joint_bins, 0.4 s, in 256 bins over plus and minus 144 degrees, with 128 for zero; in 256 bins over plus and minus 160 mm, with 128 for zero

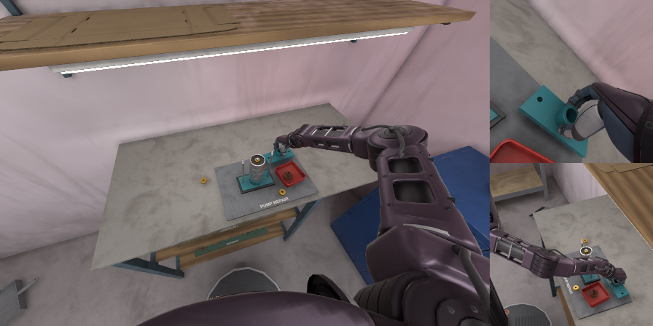R joints 83 41 -119 69 79 -22 27, 617 -234 958, -1 0 -100, 96 27 -1, 28, tips 13 18 105, 21 58 105, 6 59 105, -9 34 51, -18 33 46. Torso joints 810. Base. Head -7 52. Camera 129 -13 1524, 61 -7 -79, -12 -99 0

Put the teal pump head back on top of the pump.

138 132 128 136 131 120 127 42 127 129 128 128 128 128 128 128 128 128 128 126 128 128 127 126 128 128 128 128 128
